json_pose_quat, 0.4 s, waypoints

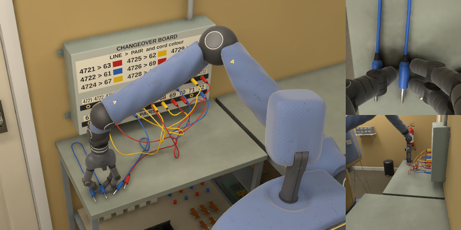R 741 201 22, 0 2 -100, -6 -100 -2, 16, tips 0 -20 177, 15 18 178, -15 18 178. Base. Camera -484 616 1312, 69 -40 -60, -48 -88 3
{"arm": {"position": [0.741, 0.201, 0.022], "rotation": [0.008, -0.999, 0.032, 0.002], "gripper": 0.016, "thumb": [0.000, -0.020, 0.177], "index": [0.015, 0.018, 0.178], "middle": [-0.015, 0.018, 0.178]}, "base": [0.000, 0.000, 0.000]}

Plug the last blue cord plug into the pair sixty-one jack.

{"arm": {"position": [0.741, 0.201, 0.018], "rotation": [0.009, -0.999, 0.032, 0.004], "gripper": 0.000, "thumb": [0.000, -0.015, 0.176], "index": [0.015, 0.015, 0.178], "middle": [-0.015, 0.014, 0.178]}}
